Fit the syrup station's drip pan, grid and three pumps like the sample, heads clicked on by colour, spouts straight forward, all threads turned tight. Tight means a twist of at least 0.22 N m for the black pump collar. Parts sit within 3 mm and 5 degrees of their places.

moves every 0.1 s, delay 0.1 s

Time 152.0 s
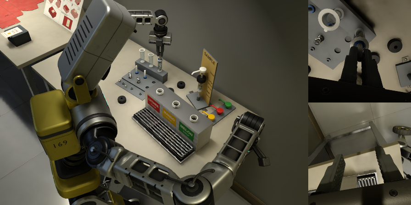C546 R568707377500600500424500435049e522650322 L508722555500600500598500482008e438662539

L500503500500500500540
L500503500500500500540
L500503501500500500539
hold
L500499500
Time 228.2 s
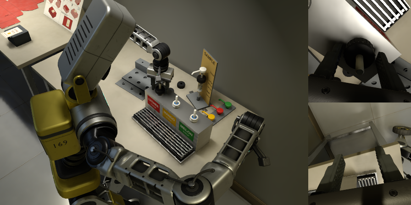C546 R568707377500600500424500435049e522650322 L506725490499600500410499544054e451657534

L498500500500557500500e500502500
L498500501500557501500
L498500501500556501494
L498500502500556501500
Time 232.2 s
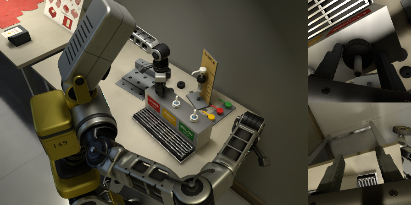C546 R568707377500600500424500435049e522650322 L506725490500600500491500600054e451660534

L500500500500444500500e500495499
L500500500500444500500
L500500500500443500500
L500500500500443500500e499495500
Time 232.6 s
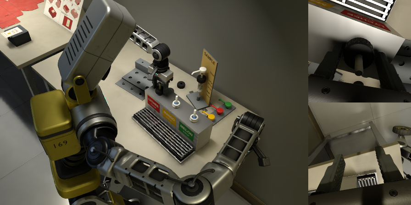C546 R568708377500600500424500435049e522650322 L506725490500600500420499560054e451658534

L500500500500444500500
L500500500500448500500
L500500500500466500500
hold
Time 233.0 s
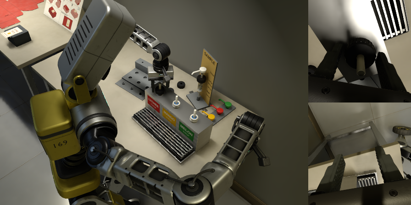C546 R568707377500600500424500435049e522650322 L506725490499600500401499484054e451657533

hold
hold
L500500500500523500485
L500500500500546500500e500500500
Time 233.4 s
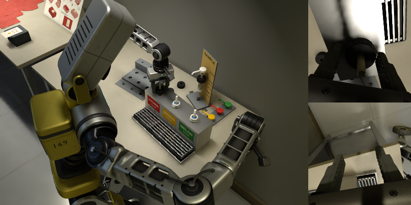C546 R568707377500600500424500435049e522650322 L506725490499600500404499473054e451657534

L500500500500556499500
L500500500500556500500
L499500500500556500495
L499500500500557500500e499502501
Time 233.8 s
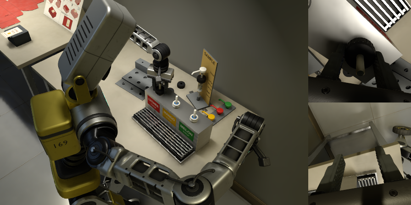C546 R568708377500600500424500435049e522650322 L507725490500600500410500544043e451658534

L499500500500557501500
L498500501500557501500
L498500501500557501500e499502501
L498500502500557501500
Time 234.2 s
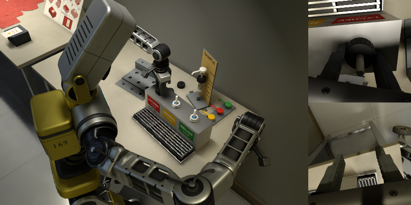C546 R568707377500600500424500435049e522650322 L507725489500600500472500596043e451659534

L498500502500556501500
L498500503500556501500e497501502
L498500503501556500500
L498500503501557500500
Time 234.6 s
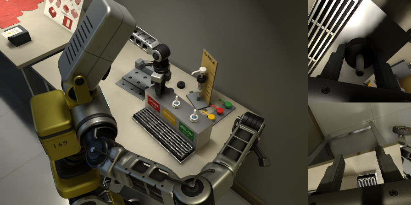C546 R568708377500600500424500435049e522650322 L507725489500600500552500586043e451660534

L498500504501557500500e498501501
L499500504501556500500e498500501
L499500504501556500500e498500501
L500500504501556500500e500502500
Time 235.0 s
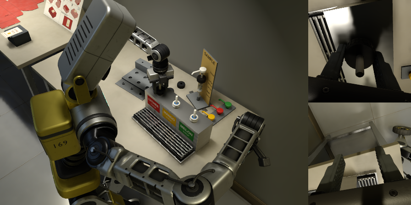C546 R568707377500600500424500435049e522650322 L507726489501600499598500520043e451661534

L500501504501556500500e499502501
L501500504501556500500e499502501
L501501504501557500500e499502501
L501501504501557499500e498501501
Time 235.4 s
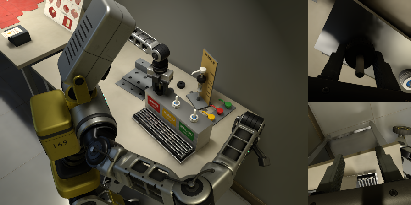C546 R568707377500600500424500435049e522650322 L506726489500600499581500441043e451662534

L502500504501556499500e500501500
L502500503501556499500e499503501
L502500503500556499500
L502500503500549499511
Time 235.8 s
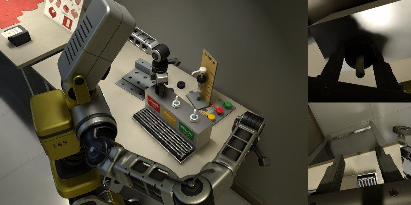C546 R568707377500600500424500435049e522650322 L506726489500600499511499401043e451663535

L502500502500511500500e500499500
L501501501500470500500
L500500500500448500500
L500500500500444500500e498497501
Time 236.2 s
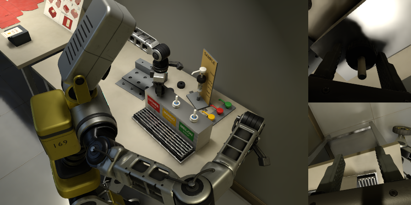C546 R568707377500600500424500435049e522650322 L507726490500600500492500400054e451663535

L500500500500444500500
L500500500500444500500
L500500500500444500500e501498499
L500500500500444500500
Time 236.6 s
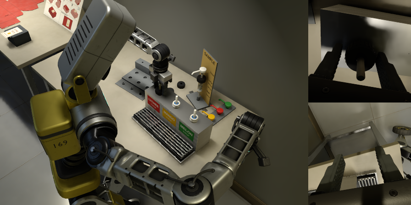C546 R568708377500600500424500435049e522650322 L506726490500600500568500426054e450663535

L500500499500444500500
L500500500500444500500e502496498
L500500500500444500500
L500500500500445500500
